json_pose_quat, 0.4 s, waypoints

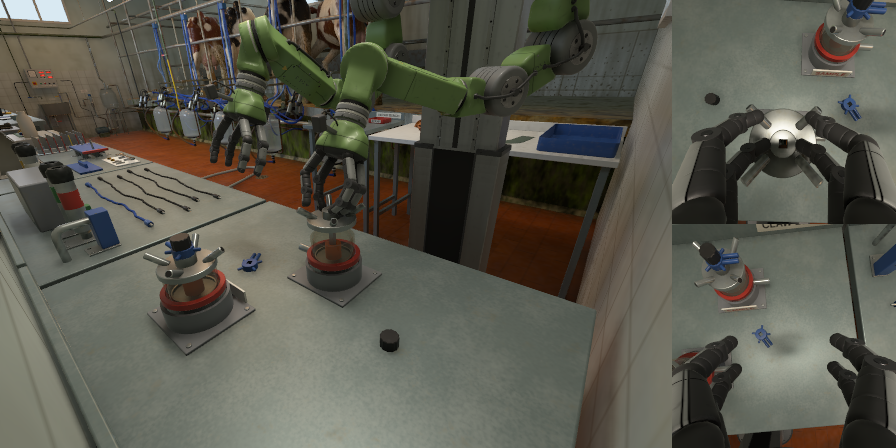R 567 -235 214, 41 -3 -91, -8 -100 0, 103, tips 18 -60 147, 18 59 146, -18 61 147, -18 -61 147. L 542 3 165, 48 0 -88, 2 -100 1, 46, tips 19 31 147, 18 -30 147, -18 -23 146, -18 22 146. Base. Camera 928 365 383, -67 -60 -44, -65 76 -4
{"right": {"position": [0.567, -0.235, 0.214], "rotation": [0.006, 0.977, -0.038, 0.209], "gripper": 0.103, "thumb": [0.018, -0.060, 0.147], "index": [0.018, 0.059, 0.146], "middle": [-0.018, 0.061, 0.147], "ring": [-0.018, -0.061, 0.147]}, "left": {"position": [0.542, 0.003, 0.165], "rotation": [0.003, 0.969, 0.011, 0.248], "gripper": 0.046, "thumb": [0.019, 0.031, 0.147], "index": [0.018, -0.030, 0.147], "middle": [-0.018, -0.023, 0.146], "ring": [-0.018, 0.022, 0.146]}, "base": [0.000, 0.000, 0.000]}

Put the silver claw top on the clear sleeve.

{"right": {"position": [0.568, -0.234, 0.214], "rotation": [0.004, 0.978, -0.036, 0.206], "gripper": 0.102, "thumb": [0.018, -0.059, 0.146], "middle": [-0.018, 0.061, 0.146], "ring": [-0.018, -0.061, 0.146]}, "left": {"position": [0.542, 0.003, 0.155], "rotation": [0.005, 0.969, 0.011, 0.246], "gripper": 0.045, "index": [0.018, -0.031, 0.147], "middle": [-0.018, -0.007, 0.141], "ring": [-0.018, 0.006, 0.141]}}
